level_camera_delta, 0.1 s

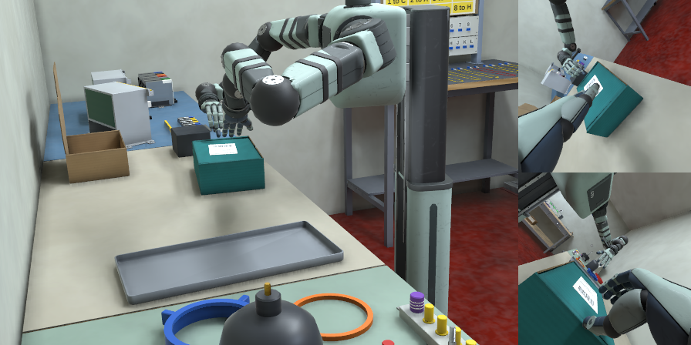R -142 421 1827, 11 78 -61, 14 -62 -77, 40, tips 12 13 105, 18 66 106, 4 66 105, -11 66 102. L -66 395 1494, -1 100 0, 20 0 -98, 25, tips 47 -87 62, 23 -121 81, 4 -129 86, -15 -122 82. Base. Camera 537, -2 29 96, 100 5 0

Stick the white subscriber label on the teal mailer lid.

R501523502511500502506t500497500i500502500m500503500r500502500 L498516541500500500499t499500500i500500500m500500500r500500500 B500500500
